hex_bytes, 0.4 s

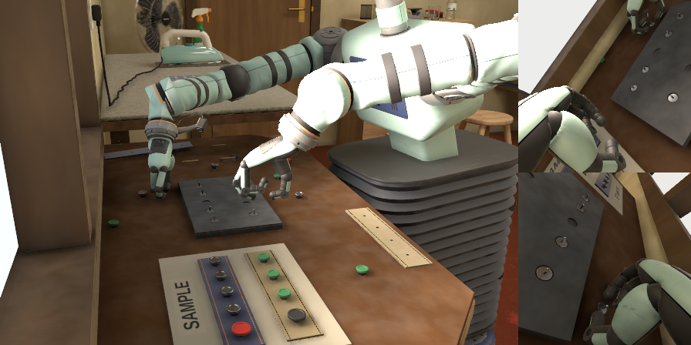R -190 396 960, 0 100 0, -9 0 -100, 11, tips 14 23 90, 14 56 91, 5 37 62. L 6 322 759, 0 100 0, 100 0 0, 11, tips 15 -23 90, 15 -56 92, 5 -37 62. Base. Camera 406, 0 34 94, 100 0 0

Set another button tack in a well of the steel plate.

7FE7F9800800800800F3F7FA84B7F98027B0800800800800800800800800800800DDB800800800800800800800800800800800800
